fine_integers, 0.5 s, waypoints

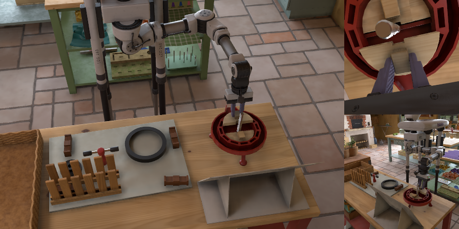R 582 427 144, 18 0 -98, 0 -100 0, 25. Base. Camera 1698 -50 1439, -66 11 -74, 16 99 0
58169,42744,14407,31287,-6,2781,2517,0,0,0

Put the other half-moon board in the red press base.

59291,42806,13841,31284,-4,2783,0,-9,-7,0
